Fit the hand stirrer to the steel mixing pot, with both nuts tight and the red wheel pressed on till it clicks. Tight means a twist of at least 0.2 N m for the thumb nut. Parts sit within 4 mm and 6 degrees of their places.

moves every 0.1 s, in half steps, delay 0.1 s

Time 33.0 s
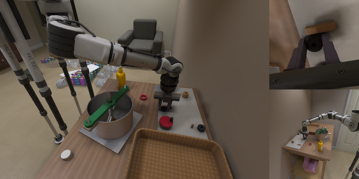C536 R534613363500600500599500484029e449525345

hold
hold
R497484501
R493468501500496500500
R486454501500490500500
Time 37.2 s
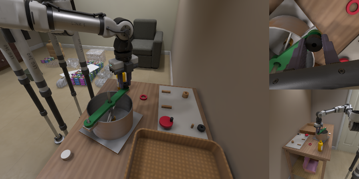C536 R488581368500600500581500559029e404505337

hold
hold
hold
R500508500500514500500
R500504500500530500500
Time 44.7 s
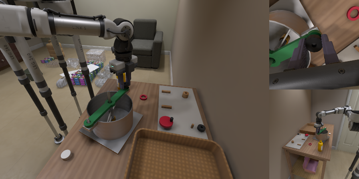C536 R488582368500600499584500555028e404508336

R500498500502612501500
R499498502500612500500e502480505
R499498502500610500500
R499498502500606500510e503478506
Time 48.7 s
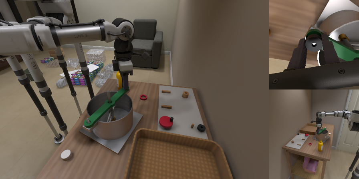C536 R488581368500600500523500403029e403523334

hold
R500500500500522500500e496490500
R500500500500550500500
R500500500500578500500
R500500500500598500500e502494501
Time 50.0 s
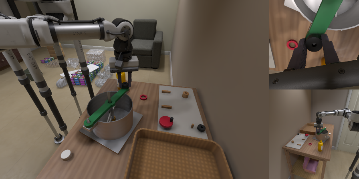C536 R488581368501600500400501507029e403518335

R500500500501610503500e500488500
R500500500501610503500
R500500500501610503500e502486501
R499500502502610501500
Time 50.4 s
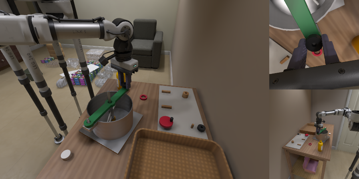C536 R488581368500600499438501579029e403515335

R499498502502612501500e501484503
R499498502502612501500
R499498502502610501500
R500498500502610501500e501484503
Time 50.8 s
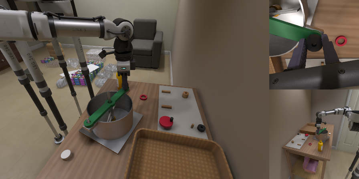C536 R488582368500600499516501599029e403513335

R499498502502610501500
R499498502502610501500e503482504
R499498502502610501500
R499498502500610500500e504482505
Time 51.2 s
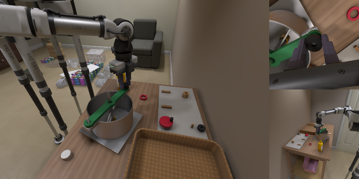C536 R488582368500600500583500555029e403509336

R499498502500612500500
R499498502500612500500e502478505
R499498502502610501500
R499498502502606501510e503478506
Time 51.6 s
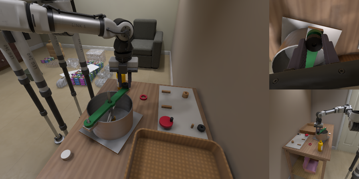C536 R488582368500600500597500475029e404505337

R499498502501588503500
R499498502499560502500
R499498502500510500500
R500500500502464501500
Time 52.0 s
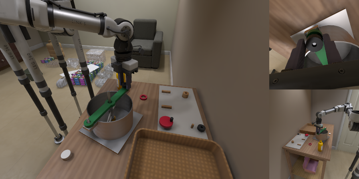C536 R488581368500600499570499429039e404502338

R501500498502426501500e500514496
R500500500500400500500
R500500500500390500500e500518496
R500500500501390498500
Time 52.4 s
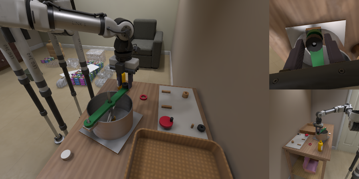C536 R488581368500600500598500480039e404506337

R501500498501390498500e497520496
R500500500500390500500
R500500500500390500500e499512497
R500500500500390500500
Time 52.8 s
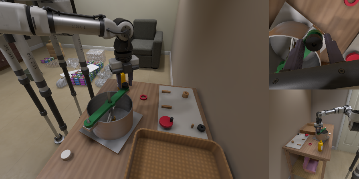C536 R488581368500600500581500558039e404510336

R500500500500390500500e499514497
R500500500501390498500
R500500500501390498500e495514497
R500500500500390500500
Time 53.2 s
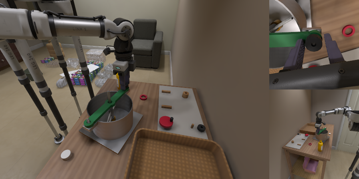C536 R488581368500600500512500599039e403513335

R500500500498388499500e501512498
R500500500500388500500
R500500500500390500500e503510499
R500500500500390500500
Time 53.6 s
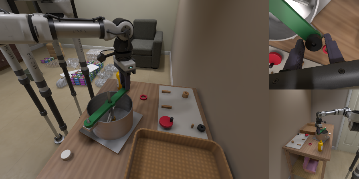C536 R488581368500600500435500576039e403516335

R500500500500390500500e496506498
R500500500501390498500
R500500500501390498500e498510499
R500500500500390500500
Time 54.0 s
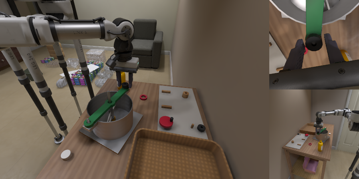C536 R488581368500600500400500503039e403519335

R500500500500390500500e503510499
R500500500501390498500e500510500
R500500500501390498500
R500500500498388499500e498504499
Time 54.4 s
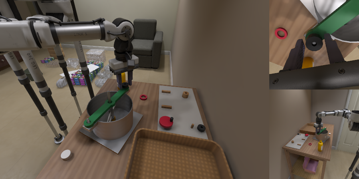C536 R488581368500600500430500429039e403521334

R500502500498388499500
R500500500500394500462e498506499
R500500500502414501500
R500500500500438500500
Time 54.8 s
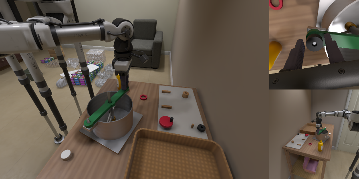C536 R488581368500600500502500400039e403522334

R500500500500466500500
hold
R500500500500498500500
hold
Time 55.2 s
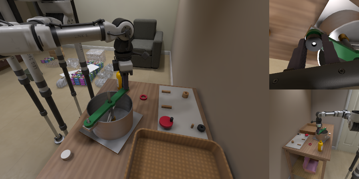C536 R488581368500600500523500403029e403523334

hold
hold
R500500500500522500500e496490500
R500500500500548500500
R500500500500576500500
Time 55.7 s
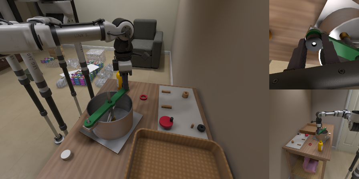C536 R488581368500600500507500400029e403522334

R500500500500596500500e500496500
R500500500500604500500
R500500500500606500500e502490501
R500500500500606500500
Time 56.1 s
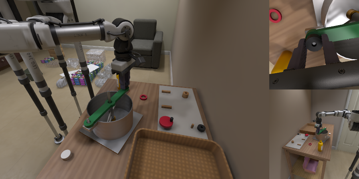C536 R488581368500600500437500422029e403521334

R500500500500606500500e497488501
R500500500500606500500
R500500500499608502500e500490500
R500500500499608502500
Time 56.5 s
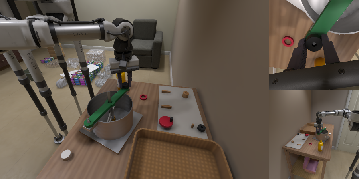C536 R488581368500600500400500491029e403519335

R500500500499606502500e500486500
R500498500501606503500
R500498500501606503500e502486501
R500498500501606503500
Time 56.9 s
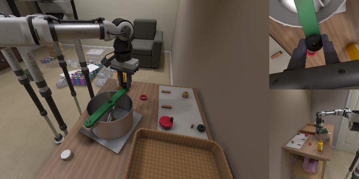C536 R488582368500600500424501565029e403517335

R500498500501606503500e502484501
R499498502502608501500
R499498502502608501500e501484503
R500498500502606501500
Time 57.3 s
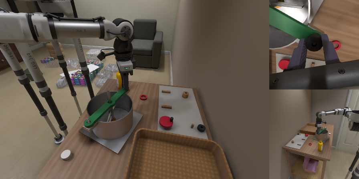C536 R488582368500600499494501600029e403513335

R500498500502606501500
R500498500502606501500e501484503
R499498502502606501500
R499498502502608501500
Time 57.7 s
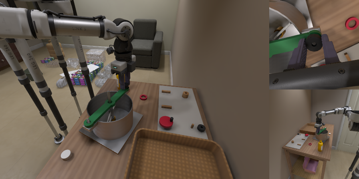C536 R488582368500600499567500574029e403510336

R499498502502608501500e503482504
R499498502502606501500
R499498502500606500500
R499498502500606500500e502478505
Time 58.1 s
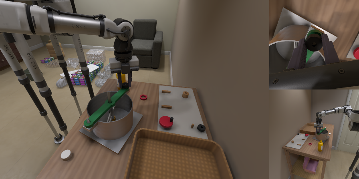C536 R488582368500600500600500504029e404507336

R499498502502602501510
R499498502502584501509
R499498502500558500500
R499498502499512502500
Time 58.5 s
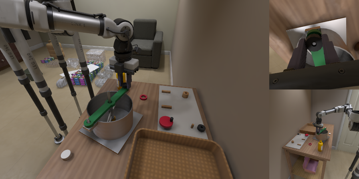C536 R488582368501600500584499445029e404504337

R499498502500468500500e502498501
R501500498500434500500
R501500498500412500500
R500500500500402500500e500522496
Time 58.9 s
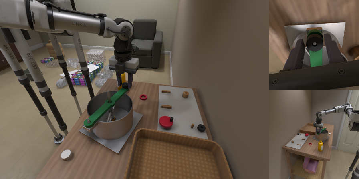C536 R488581368500600500599500484038e404506337

R498500499500400500500e499516497
R500500500500400500500
R500500500500400500500e499514497
R500500500500400500500
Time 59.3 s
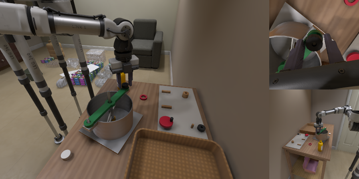C536 R488581368500600500583500556038e404510336

R500500500500400500500e499512497
R500500500500402500500
R500500500500404500462e501512498
R500500500500420500500
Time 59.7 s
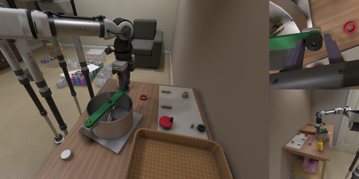C536 R488581368500600500524500597038e403513335

R500500500500444500500
R500500500500470500500
hold
hold
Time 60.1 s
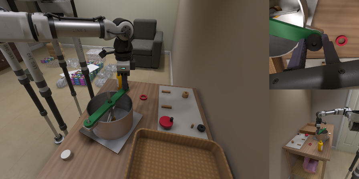C536 R488581368500600499497501600029e403514335

hold
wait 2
R500500500502524501500e497490501
R500500500502550501500
R500500500500576500500
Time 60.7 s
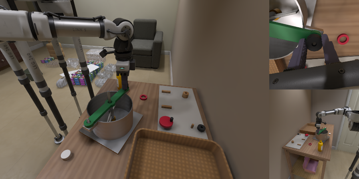C536 R488581368500600499515501599029e403513335

R500500500500596500500e499488502
R500500500500606500500
R500500500500604500500e501484503
R500500500500588500500
